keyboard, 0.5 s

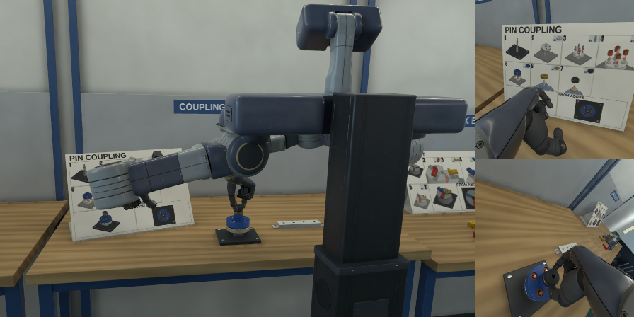R 15 432 1306, 1 100 2, 65 -2 76, 18, tips 8 25 123, 15 71 126, 7 45 63, -10 43 56, -22 42 51. L -300 437 1286, 31 84 45, 83 0 -56, 27, tips 16 -18 106, 16 -76 108, 6 -43 74, -10 -40 66, -22 -39 60. Base. Camera 548, 1 20 98, 100 -3 0

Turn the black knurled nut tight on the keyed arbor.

R> d13 r45 s9 i4 q9 j3 z24 thumb 6 -15 2 index 0 15 0 middle 0 -1 10 ring 0 -3 8 little 0 -2 5 L> x1
